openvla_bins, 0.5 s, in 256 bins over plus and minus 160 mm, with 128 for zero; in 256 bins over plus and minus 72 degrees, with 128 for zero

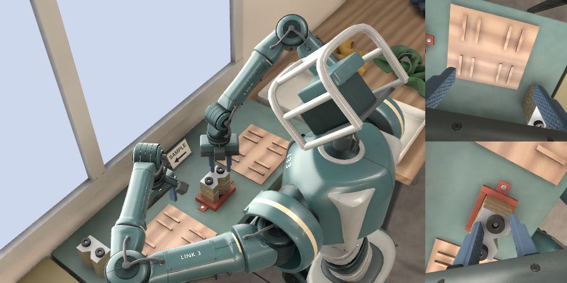R 24 79 1508, 4 71 70, 100 -4 -2, 38. L -144 184 1310, 4 72 70, -61 57 -55, 110. Base. Camera 1220, -4 -71 -70

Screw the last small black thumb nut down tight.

126 94 95 128 128 128 178 128 128 128 128 128 128 255 128 128 128
